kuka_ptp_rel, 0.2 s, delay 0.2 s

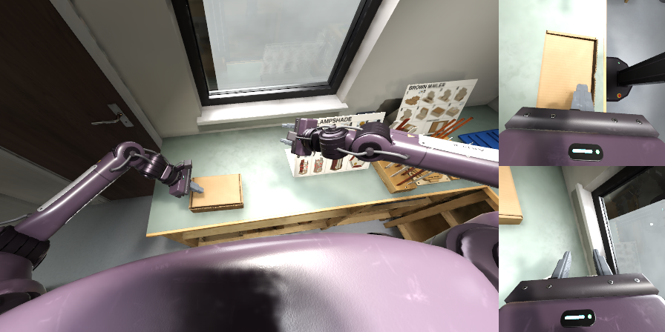R joints 78 81 -98 130 -18 -29 26, 517 -194 339, 75 32 -58, 64 -17 75, 42. L joints 36 50 -52 95 -74 -4 28, 421 153 160, -8 -50 -86, -100 4 7, 0. Torso joints 911. Base. Head -8 58. Camera 123 -8 787, 52 -7 -85, -14 -99 0

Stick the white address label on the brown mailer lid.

R: PTP_REL {A1 0.00, A2 0.06, A3 -0.01, A4 0.06, A5 0.02, A6 -0.01, A7 -0.02}
L: PTP_REL {A1 -0.03, A2 0.04, A3 0.02, A4 0.09, A5 0.02, A6 -0.01, A7 0.03}
SET_base({forward -3.7, left -33.4, turn_left 0.58})
